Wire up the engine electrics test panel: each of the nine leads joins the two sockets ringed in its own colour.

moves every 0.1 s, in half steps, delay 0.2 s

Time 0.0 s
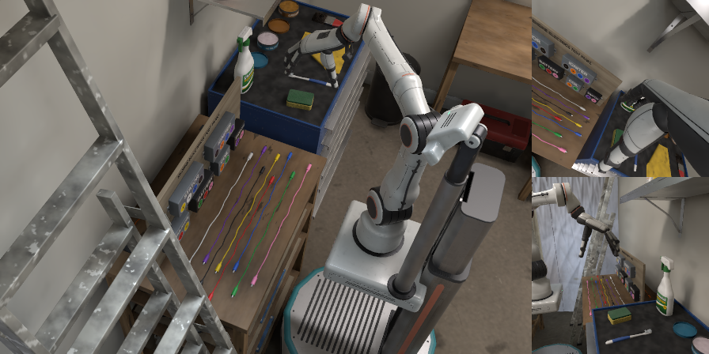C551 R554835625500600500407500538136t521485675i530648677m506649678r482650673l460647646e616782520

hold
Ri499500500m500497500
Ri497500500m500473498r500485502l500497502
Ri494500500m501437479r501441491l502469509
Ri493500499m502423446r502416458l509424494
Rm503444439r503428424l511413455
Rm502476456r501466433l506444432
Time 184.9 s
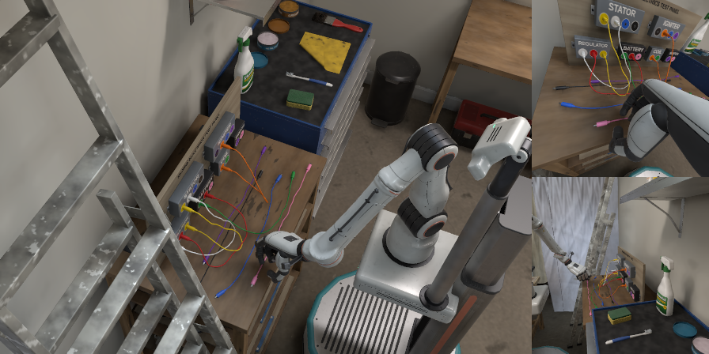C551 R522921494470594483450500587014t524541655i525592657m509562605r486557594l470555584e621784509

R468524485
R461534481
R462540480
R476538489
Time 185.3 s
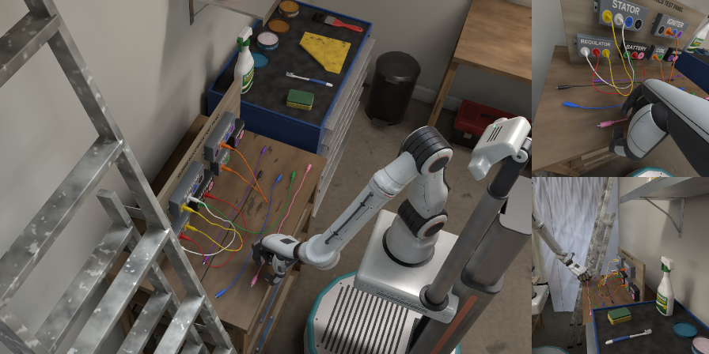C551 R517925491470594483450500587014t524541655i525592657m509562605r486557594l470555584e613787504

R490528495
R500514500
Rt500503501i500498501
Rt500505501i500496501
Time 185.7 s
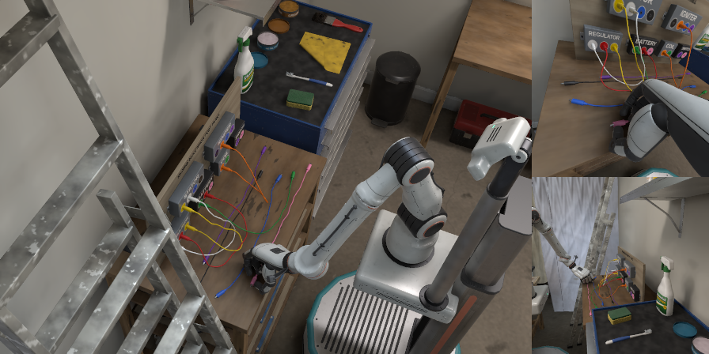C551 R512932489470594483450500587014t524542654i525592656m509562605r486557594l470555584e606790501

hold
Ri500496500
Ri500496500
Ri500496500
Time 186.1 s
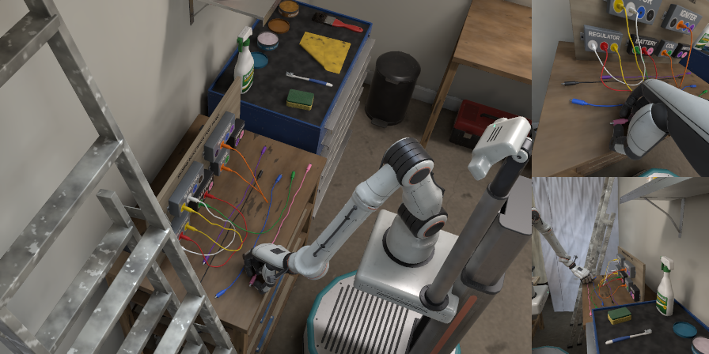C551 R512932489470594483450500587007t525546654i525588656m509562605r486557594l470555584e606790501

Rt499502501i500496501
Rt499503501i500496501
Ri500496501
Rt499503500i500495500
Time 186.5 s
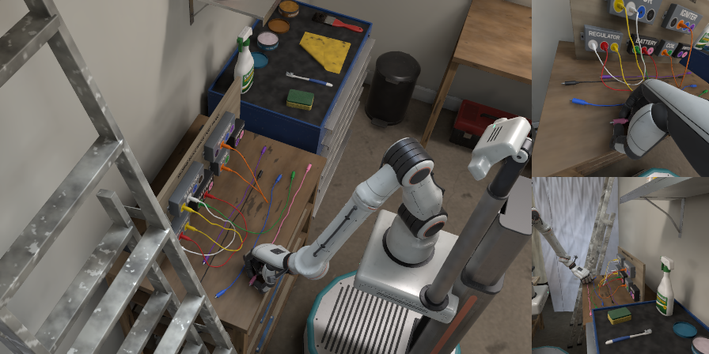C551 R512932489470594483450500587003t525548654i526583656m509562605r486557594l470555584e606790501

Rt499503500i500499500
Rt499499500
Rt500503499i501497498m500500498r500501498l500500499
Rt500507497i501492496m500499495r500500496l501500496
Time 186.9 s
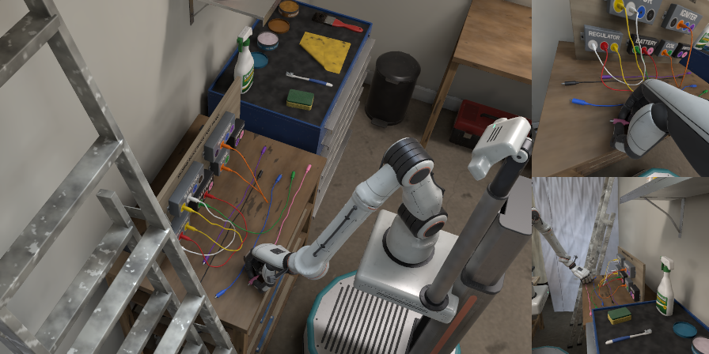C551 R512932489470594483450500587000t525550654i526580656m509561605r486557594l470555584e606790501

Rt501510496i502490495r500500496
Rm500500495r500500496l501501496
Rt500510497i501491497m500500495r500500496l501501496
Rr500500496
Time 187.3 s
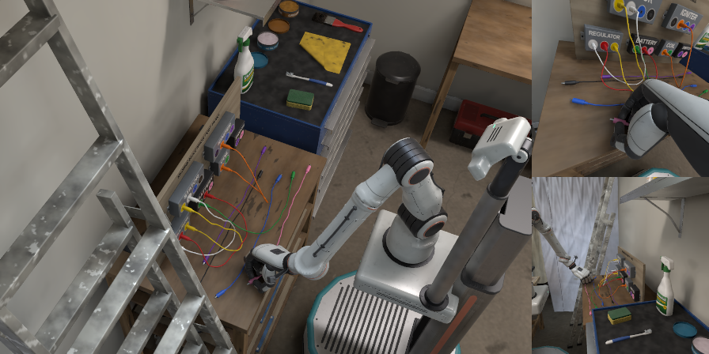C551 R512932489470594483450500587000t526551653i526578655m509561601r486557590l470555581e606790501

Rt500511497m500500496r500501496l500501497
R501500504t500511496i502491496m500500496r500501496l500501497
R509482508m500500496r500501496l500501497
R514462519499504498500m500501496r499501496l500501497
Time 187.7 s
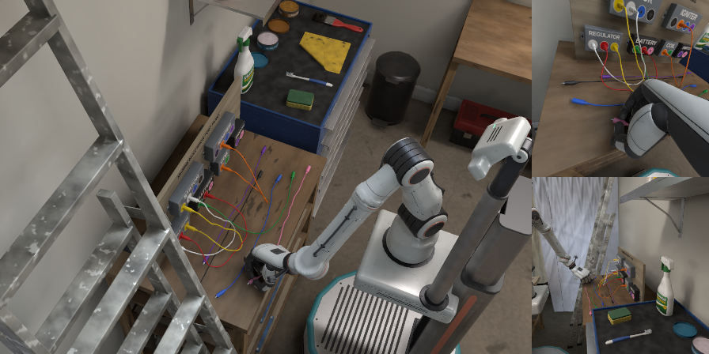C551 R512932489470594483450500587000t526551654i526577656m509561595r486558584l470557576e606790501

R516440539495514497500t500510496m500501497
R514434558491526497500t501509496i501492496m500502498r499502498l500501498
R510440572488534495500t501510496i501491496m500502498l500501499
R505452576487538493500t501511495i502490495r500502499l500501499
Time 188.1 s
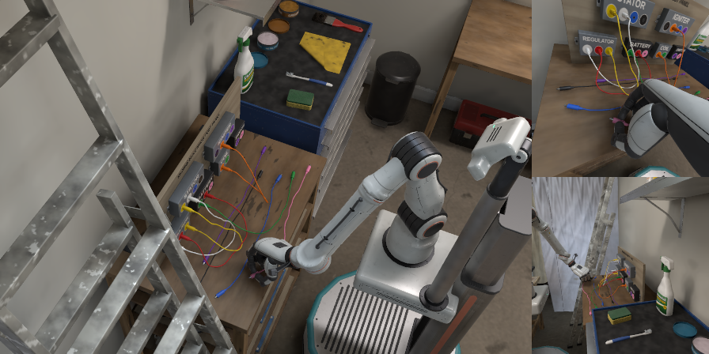C551 R515923494470594482456503590000t525552654i527578656m509562591r486558581l469558573e616785508

R499460578486540494500i502489495r500502499
R493466580486540496500t501512494i502488494
R487472579487540498500
R481478579489538497500
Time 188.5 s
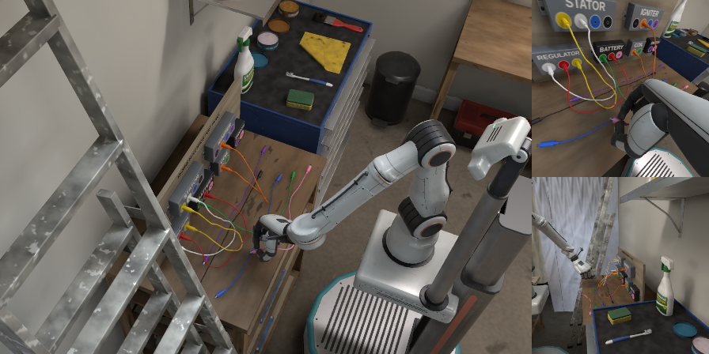C551 R515913510468593481483514598000t525552654i527577657m509564589r486561580l469559572e622784513

R474486579489536499500
R469490577489536499500
R465494576490536501500
R464496578490534501500
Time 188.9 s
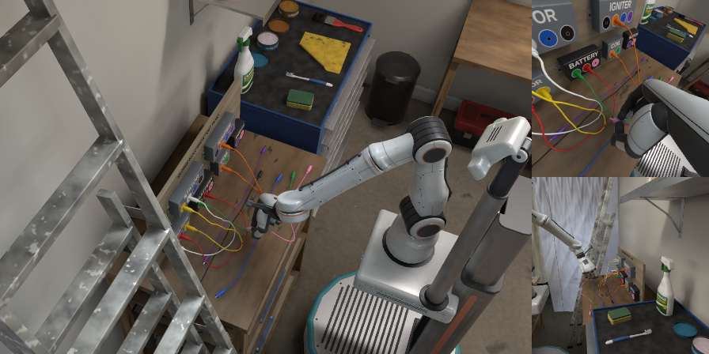C551 R510909527464591481511524596000t525552654i527577657m509564589r486561579l469559572e617785516

R469504589490530501500
R471512597492522502500
R467518590494512502500
R462518573
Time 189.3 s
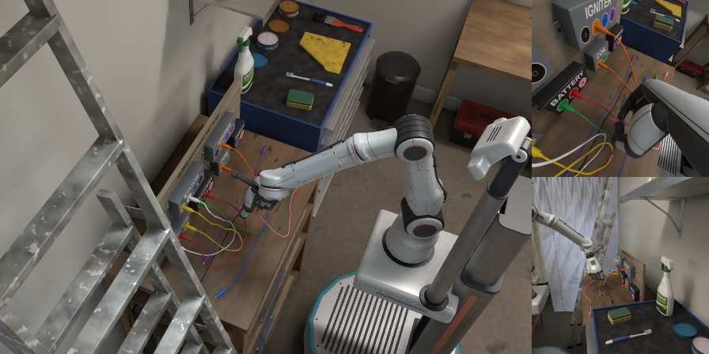C551 R502910545460590482533532589000t525552654i527577657m509564589r486561579l469559572e607788520

R462512547500500500500
R468504525
R480498508
R492498502t500511496i501490495
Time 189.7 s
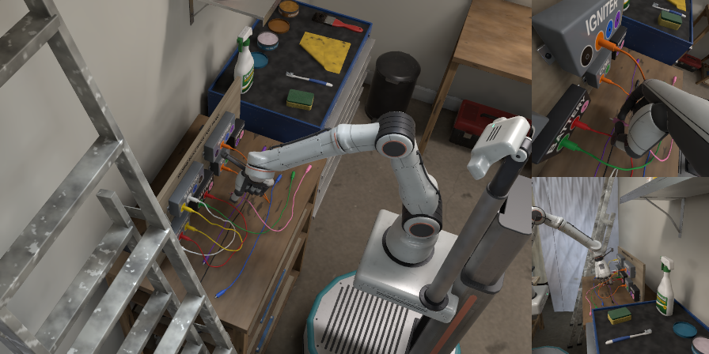C551 R494913559460589481536535587000t525552654i527577657m509564589r486561579l469559572e598792525

R498498501t500509496i501491495
R500498500t500506498i501494498
Ri501494497
hold
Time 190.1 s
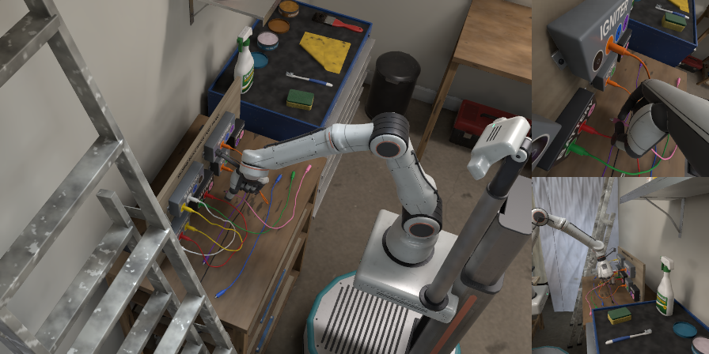C551 R492913560459589481536534587000t525552655i526577657m509564589r486561579l469559572e597792525

hold
R482496510500504500500
R464496518497508499500
R458498519497506499500
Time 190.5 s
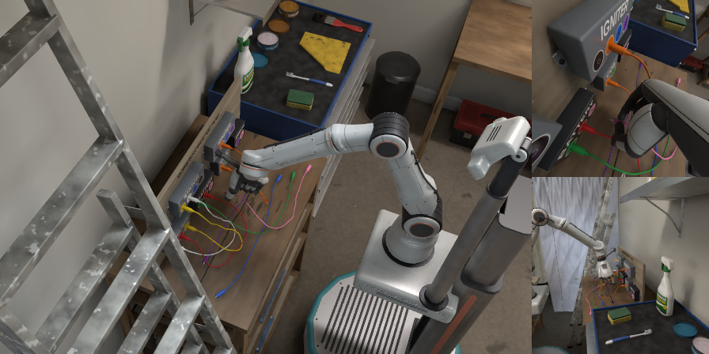C551 R491913560459589482536534587000t525552655i526577657m509564589r486561579l469559572e596793525

R465498515498504501500t500508496i501493496
R476496512t501509496i502491496
R482496510t501510495i502490495
R488498508t501511495i502489494
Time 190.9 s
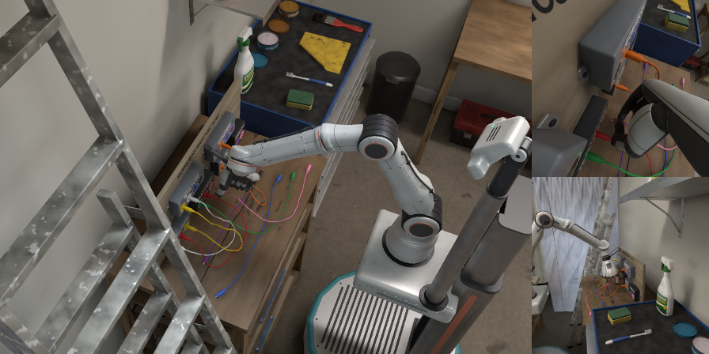C551 R482913563459589482540535585000t525552655i526577657m509564589r486561579l469559572e589797527

R489498505t500508497i501493496
Rt500507497i501494497
hold
Rt501508496i501492495
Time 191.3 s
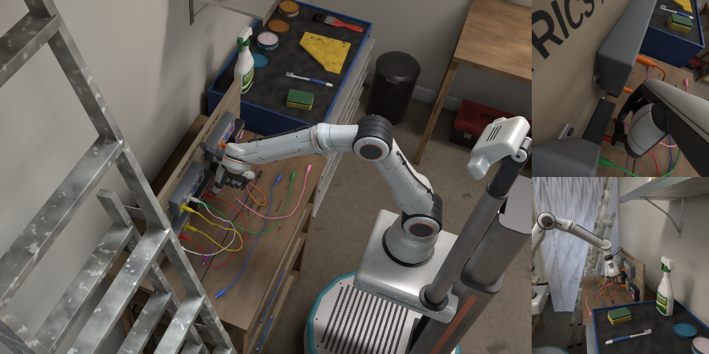C551 R480913565459589482540535585000t524552655i526577657m509564589r486561579l469559572e588799528

Rt502510496i502491495
Rt502511495i502490494
Rt503518491i504483490m500500502r500500501l501500501
R498494501t505527485i506475483
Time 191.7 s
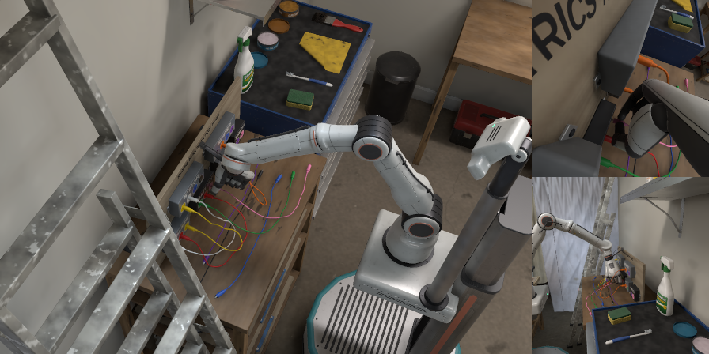C551 R480913565459589482540535585000t524552655i526577657m509564589r486561579l469559572e588799528

Rt505530482i507472480m500500501
R499494503m500500499r499500499
R497496503t505530482
R497502505l500500499
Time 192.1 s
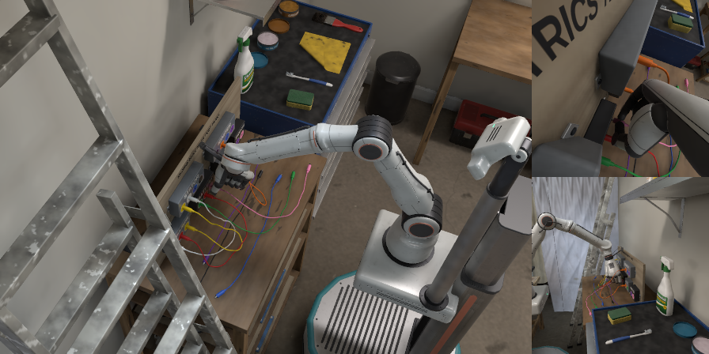C551 R480912565459589482540535585000t524553655i526577657m509564590r486561581l469559573e588799528

R499504504r500501499
R499504504
hold
R497498503499502498500
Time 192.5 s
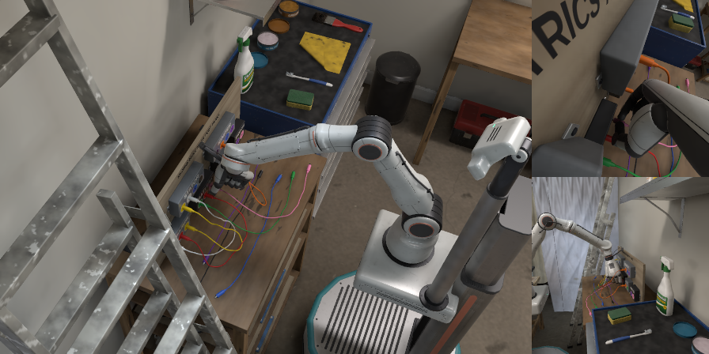C551 R479913565459589482539535585000t524553655i526577657m509564589r485561580l468559572e587799528

R495496504499504496500
R493496504
R490494507499502498500
R486496509
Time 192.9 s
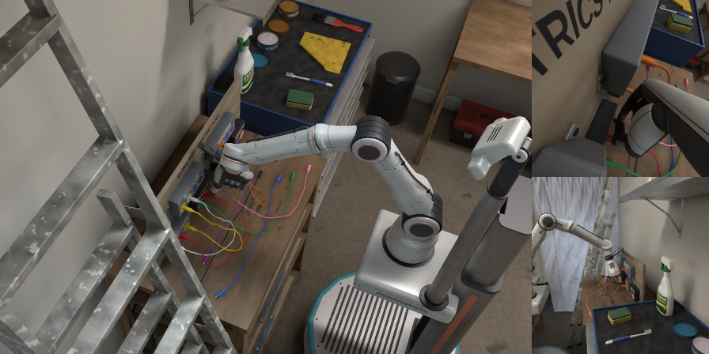C551 R479913565460590482541535584000t524553655i526577657m509564589r486561579l468559572e586800528

R488496508
R490496507
hold
hold
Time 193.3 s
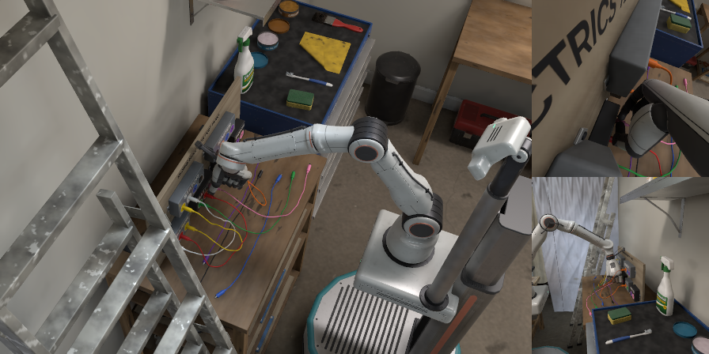C551 R478913565461590482542535584000t523553655i526577657m509564589r486561579l468559572e585801528

R488496508
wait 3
R486496509
hold
R486496509
hold
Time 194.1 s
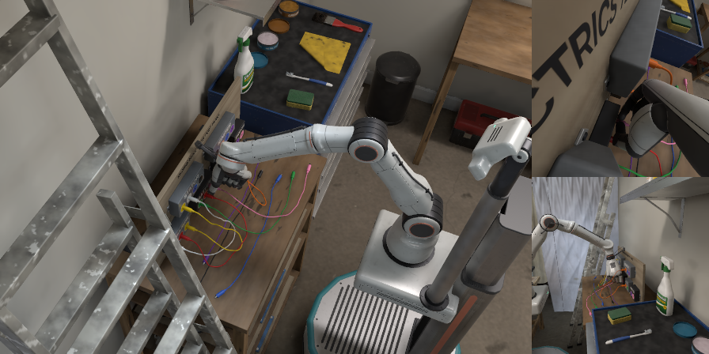C551 R478913565460590483543535583000t522553655i526577658m509564589r486561579l468559572e585801528

hold
R494498506t507527485i506474482m500500501r500500501l501499501
R499498503t505514492i503487490m500497505r500499502l501499502
R503498501t503499498i500503497m500496510r500498507l501497507
R506496500t503493500i499510499m499499514r500497508l501497511
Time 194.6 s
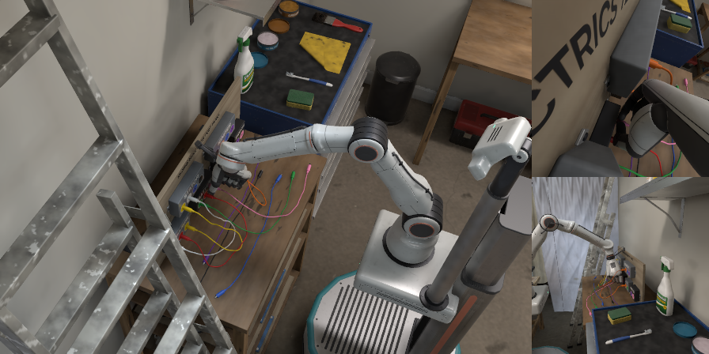C551 R478913565460590483542535584000t522553655i526577658m510563591r486561580l469559573e585801528

R513488500t503492501i499510500
R521484500i499508501r500500503
R534482494t500498500i500502500m500501502r500500503l501500502
R546482488m500500501r500500503
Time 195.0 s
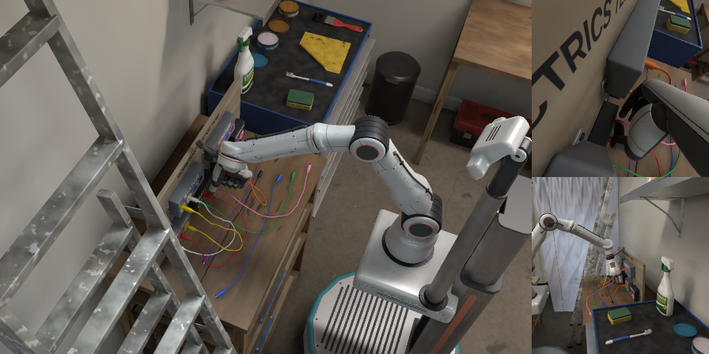C551 R480911565460590483542535584009t525545655i525588656m509562605r486558589l469556584e587799528

R564486478i500499500r500500503
R579490471t500505500i500497500r500499503
R596492464499500498500i500495500
R607490461i500495500
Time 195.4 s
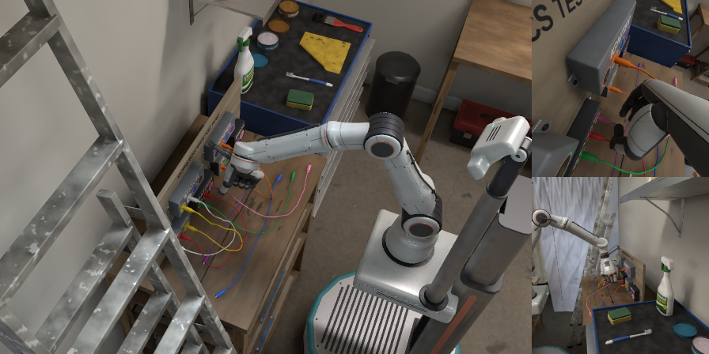C551 R492908561460590483542535584007t525546654i525587657m509562605r486558592l470555584e598792525

R617490458t499503500i500495500
R621490458t500502500i501495500
R622492475503508497500t500503500i501495500
R614494496510518497500t500503500i500495500
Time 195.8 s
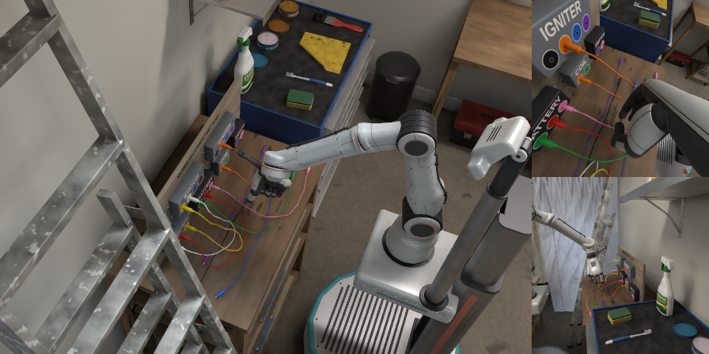C551 R516907552459590483542535584000t524551654i526582657m509562605r486557593l470555584e619784520

R588498527515528495500t500503500i500495500
R559502555519534494500t500504500i500495500
R533506567520540492500t500504500
R518508566520542492500t500504500
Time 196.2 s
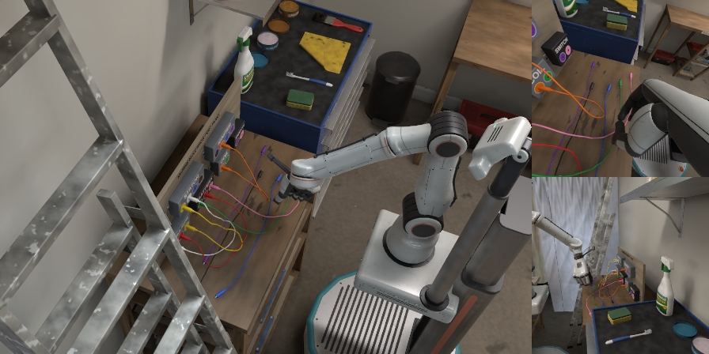C551 R537906559460591503560524576000t524555655i526576657m509561605r486557593l470555584e631782518

R500508561516542491500t500500499i500498499
R486510557514544491500t501506496i502491495m500500498r500500498l500500499
R472512551510544493500t501503498i502494497m500500495r500500496l501501496
R462516545506544494500t501506497i502492496r500500496
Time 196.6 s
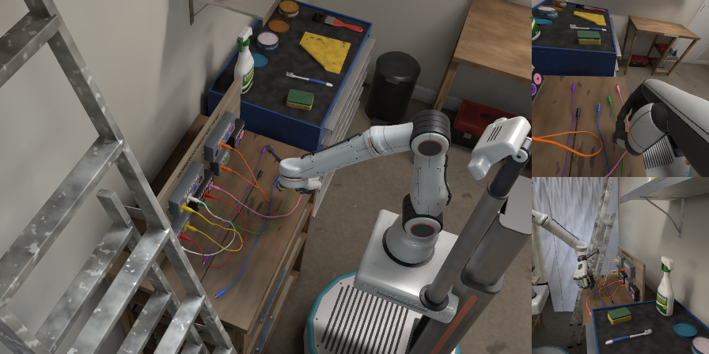C551 R537908572468592522580514559000t524557654i526575657m509561604r486557593l470555584e616785521

R455518543505544494500t500501500i500498499m500500495r500500496l502501496
R454522540503542495500i500499499r500500497l500500498
R452534536503534497500t500497500i500504500m500500499r500500499l501500499
R457546530502522499500t500490501i499512500m500500503r500500503l500500502
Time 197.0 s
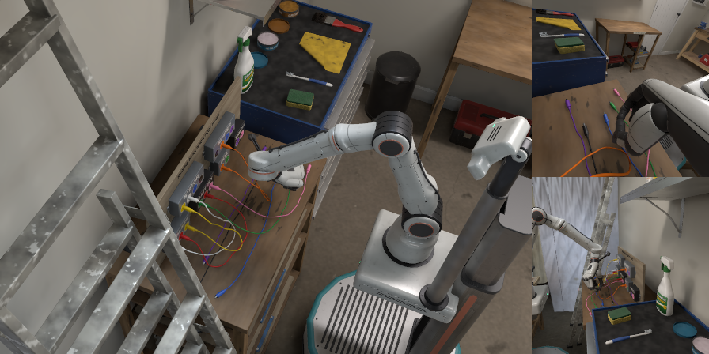C551 R529912581482593533595508530000t525557654i527574657m509562598r486557588l470556580e594795527

R469542520500510500500t500486501i499517500m500500507r500501505
R482528510501502502500t500488500i498514500l500500502
R492514502r500500503l500500503
Rt500498500i498501500
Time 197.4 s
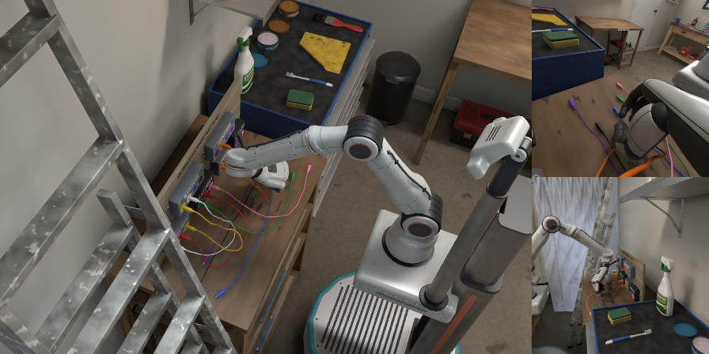C551 R522920586488593536598506519010t525544655i526590657m509561604r486558592l470556582e582804532

Rl500499502
Rl500499501
R501498504
R495506516
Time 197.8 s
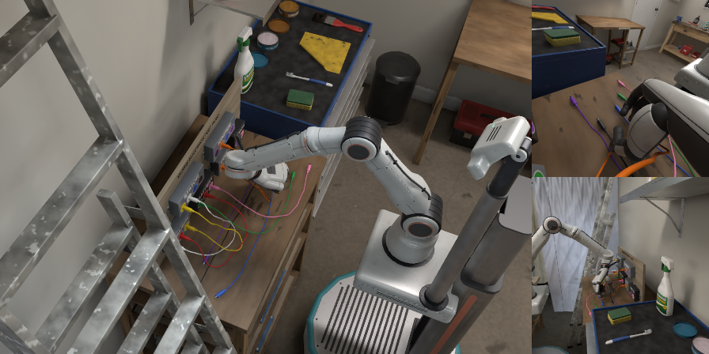C551 R521921586486592536598507519013t524542655i524591657m509561605r486557593l470556584e582804532

R487514531
R482524543
R483528545
R489530531
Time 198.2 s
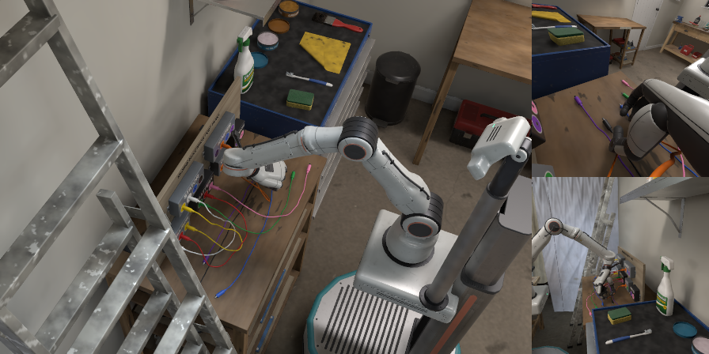C551 R519924592487593536598507519013t524542655i524591657m509561605r486557593l470555584e578808535

R498526513
R506516500
R513504494
R517500493
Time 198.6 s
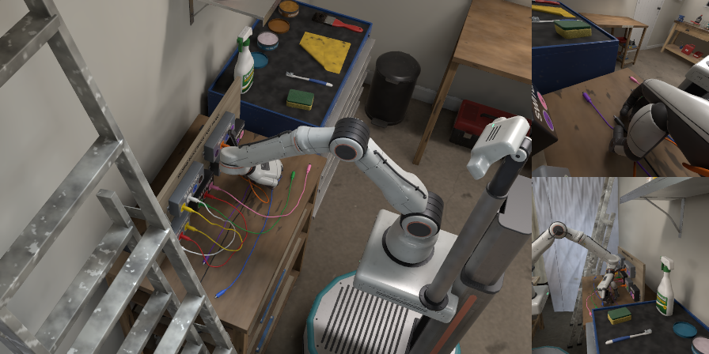C551 R517930596486592536598507519013t524542655i524591657m509561605r486557593l470555584e575812537

R519498492
hold
R504500499
R501506502
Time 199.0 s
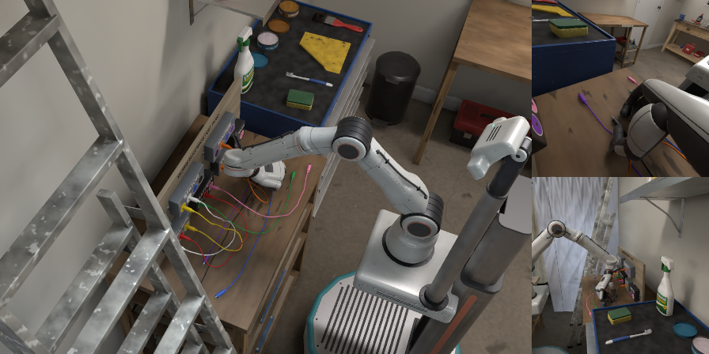C551 R520930595486592536598507520013t524542655i524591657m509561605r486557593l470555584e577810536

R501512502
R500512500
R502508499
Ri501496501
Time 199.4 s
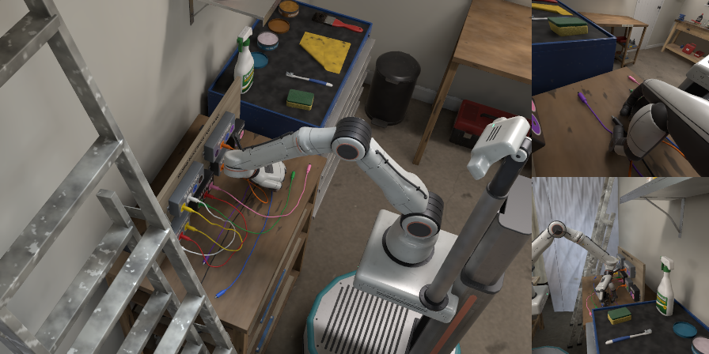C551 R520931595486592536598507519013t525542655i525591656m509561605r486557593l470555584e576811537

Ri500496501
hold
Ri500496501
hold
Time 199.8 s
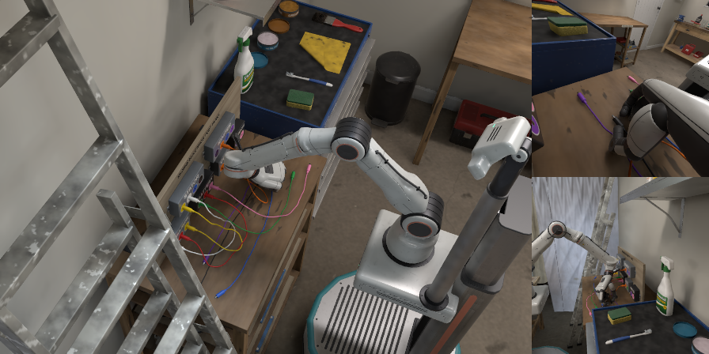C551 R520932595487592536598506519011t525542655i525588656m509561605r486557593l470555584e576811537

Ri500496501
Ri500496501
hold
Ri500496501
Ri500496501
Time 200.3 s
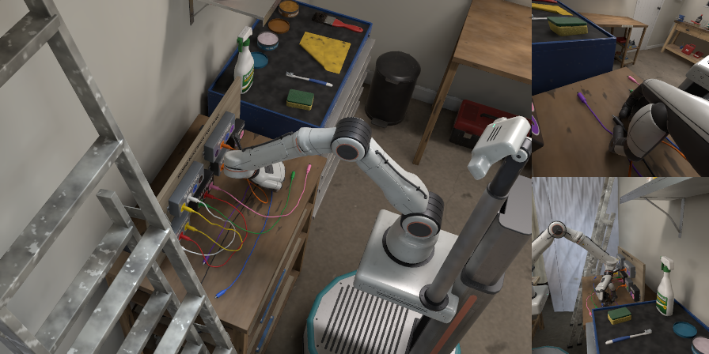C551 R520932595487592536598506519009t525542655i526583656m509561605r486557593l470555584e576811537

hold
Ri500496501
hold
Ri500496501
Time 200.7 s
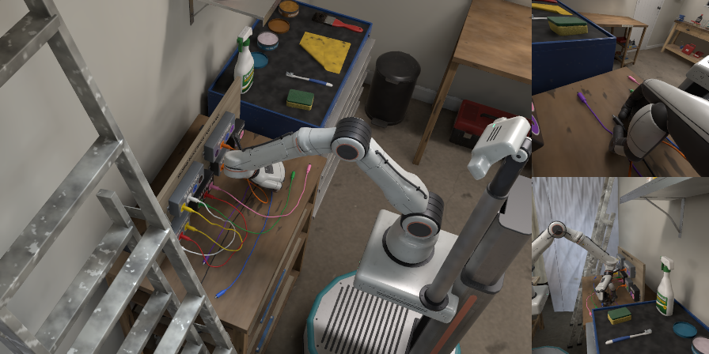C551 R520932595487592536598507519007t525542655i526579656m509561605r486557593l470555584e576811537

Ri500496501
Rt500506499i500499500
Rt500511497i501496497m500501497r499501497l501501497
Rt501515495i502492495m500500495r500500496l501501496
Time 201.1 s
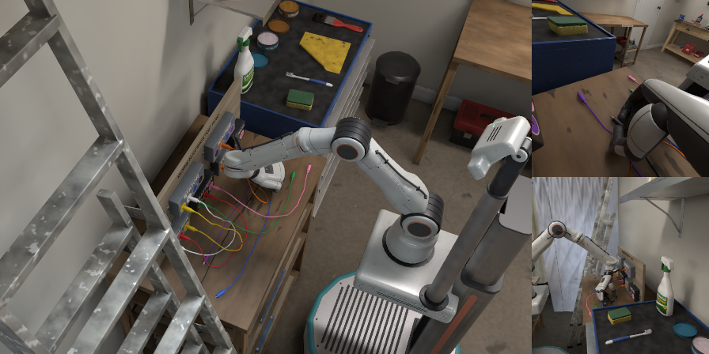C551 R520932595487592536598507519005t525542655i527575656m509561605r486557593l470555584e576811537

R500504500i502491495r500500496
Ri502490496m500500495r500500496l501501496
Ri501490495m500500496r500500496
Rt502510497i501491496m500500496r500501496l501501497
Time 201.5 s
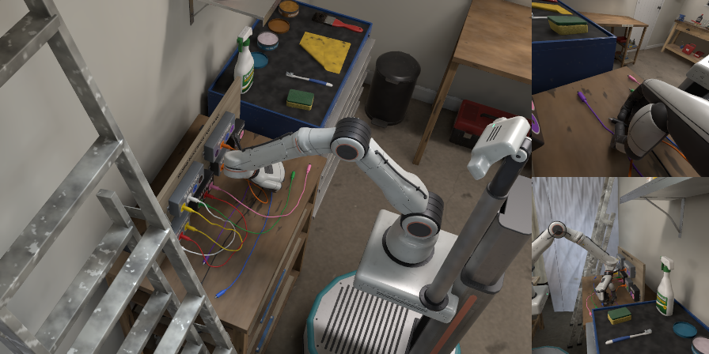C551 R520932595487592536598507519000t524549653i527575655m509561600r486557589l470556581e576811537

Rm500500496r500501496l500501497
hold
Rm500500496r499501496l500501497
Rm500500496r499501496l500501497
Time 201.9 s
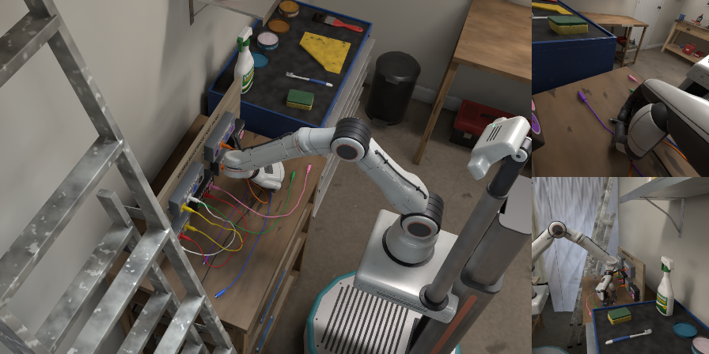C551 R520932595486592536598507519000t524549653i527575655m509562594r486558584l470558576e576811537

Rt502512495i502488493m500501497l500501497
Rt503515494i503485491m500502498r500502498
Ri502485491m500502498
R502502499t503517494i503484491r500502499
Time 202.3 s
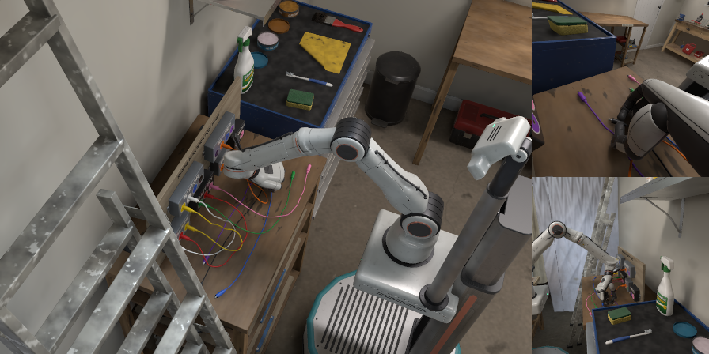C551 R520932595486592536598507519000t524549653i528575655m509562590r486559580l469559573e576811537

R504500499i503485492
R503494497
R503490495
R503480495t503514493
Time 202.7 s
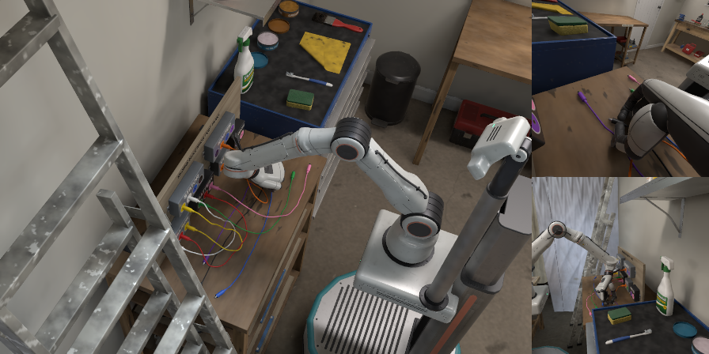C551 R520932595486592536598507519000t524550654i527575656m509564589r486561580l469559572e576810537

R505474494t502510496i502488493m500500499r499501499l500500499
R504472492t502506497i501492495
R504476492
R503484495
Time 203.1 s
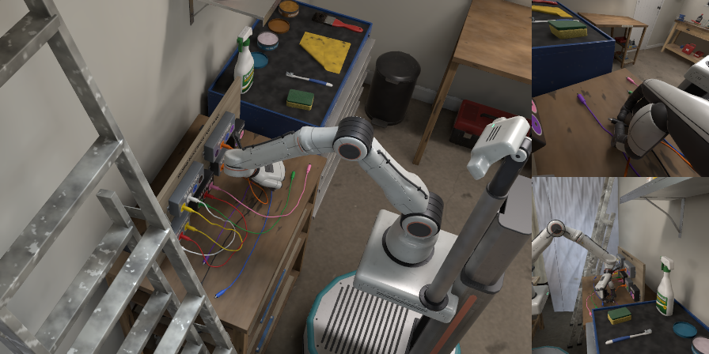C551 R520928593486592536598507520000t524550655i526575657m509564588r486561579l469559572e578808535

R501490497m500500501
hold
hold
hold
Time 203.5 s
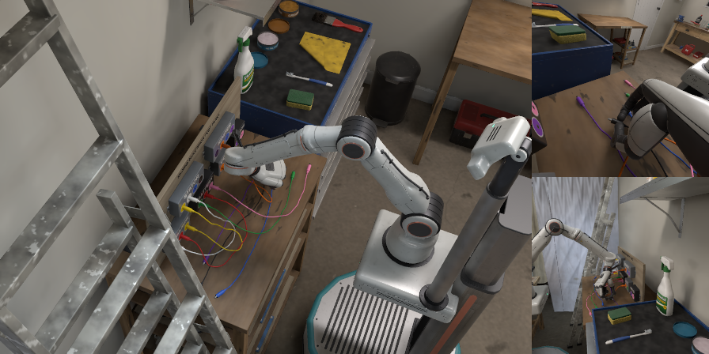C551 R520925592486592536598507520000t525549654i526575656m509564588r485561579l468559572e579807535

hold
R526500488500494500500
R548500473500488500500t501506498i501493496l501500501
R567496458500480500500t502507497i502492495
R573492446499474498500t502508497i502491495
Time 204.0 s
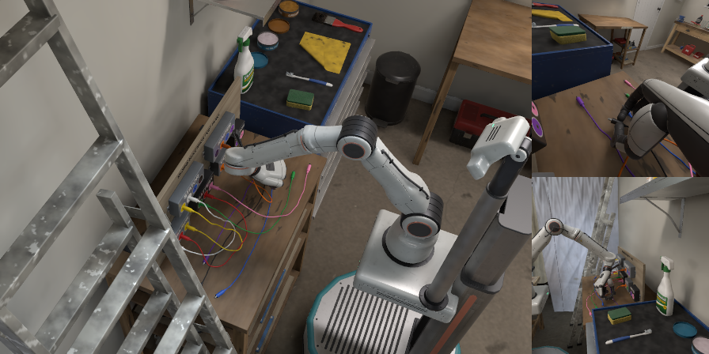C551 R523925591485592535597507522000t525549654i526575656m509564589r485561579l468559572e583803533

R569486433501468496500t502509496i502490494
R555476422504462492500t502510496i502489494
R535464422505458488500t502511495i502488493
R516454430506460486500
